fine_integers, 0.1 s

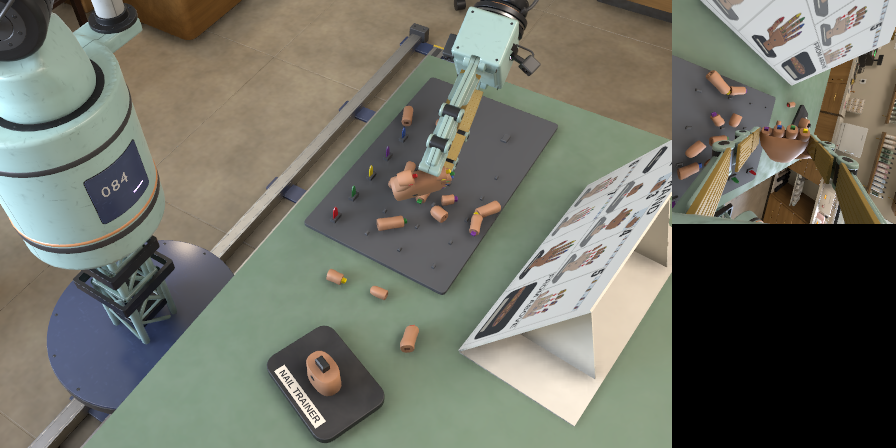R 649 233 145, 5 -83 -55, 11 -55 83, 93. Base. Camera 972 -484 968, -37 51 -78, 84 55 -5
64939,23312,14539,21522,1509,-77,9268,0,0,0

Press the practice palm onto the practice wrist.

65164,19141,15094,21421,-555,386,8360,2,-2,0
